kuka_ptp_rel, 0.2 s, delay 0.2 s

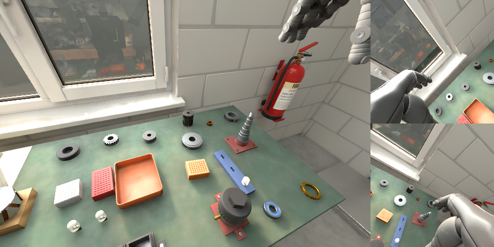R joints 16 140 43 98 127 -81 38, 418 -240 433, 1 0 -100, 100 0 1, 96, tips 15 -12 123, 21 106 124, 4 106 125, -13 107 122, -28 104 102. L joints 149 16 -66 63 83 -116 47, 496 96 508, 1 0 -100, -100 0 -1, 96, tips 15 12 123, 21 -106 124, 4 -106 125, -13 -107 122, -28 -104 102. Torso joints 126. Base. Head -10 24. Camera 216 -17 467, 77 -16 -62, -17 -98 4

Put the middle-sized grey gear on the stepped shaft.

R: PTP_REL {A1 0.08, A2 0.02, A3 0.08, A4 -0.15, A5 0.00, A6 -0.07, A7 -0.05}
L: PTP_REL {A1 0.21, A2 -0.13, A3 0.14, A4 -0.19, A5 -0.11, A6 -0.12, A7 -0.07}
SET_torso({t1 -1.5})
